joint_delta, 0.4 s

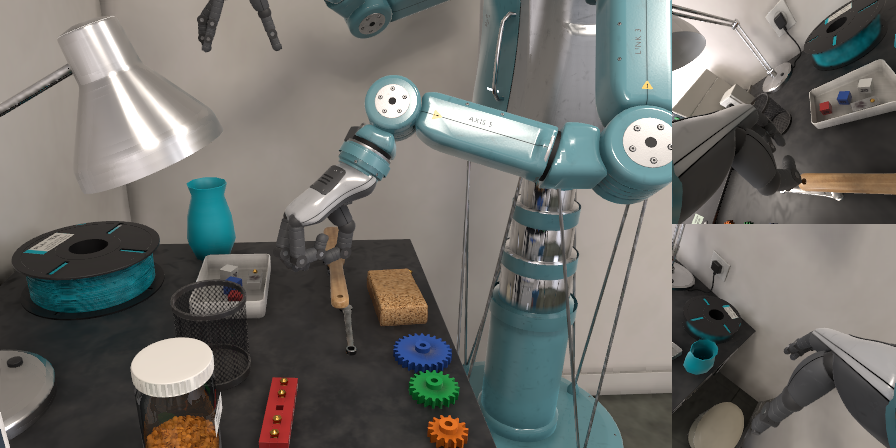R joints 72 -1 -48 84 21 -104 50, 567 6 324, 0 0 -100, 100 0 0, 96, tips 15 -12 123, 21 106 124, 4 106 125. L joints 6 36 -8 112 9 -79 49, 451 377 81, 0 0 -100, -87 -50 0, 10, tips 17 -28 106, 18 -63 108, 6 -44 74. Torso joints 337. Camera 457 1041 413, -4 -93 -38, -100 5 0

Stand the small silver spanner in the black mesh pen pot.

L385623570505678673353497t500498500i500500500m500500500
